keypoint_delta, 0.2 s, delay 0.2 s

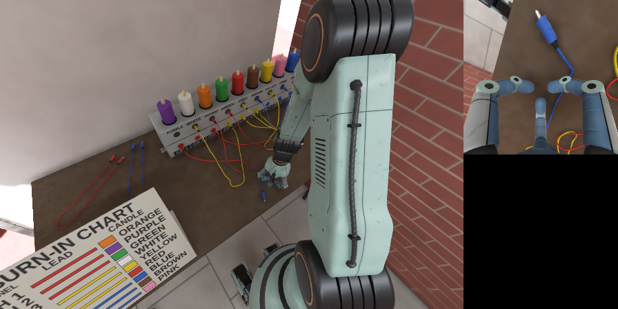R 172 698 380, 0 100 1, -54 -1 84, 24, tips 0 -20 132, 17 10 132, -17 10 132. Base. Head -28 54. Camera 710, 0 81 59, 100 0 0

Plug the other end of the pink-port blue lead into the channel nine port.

R500460499497499505502499497t500501500i500500500m500500501 B500500500
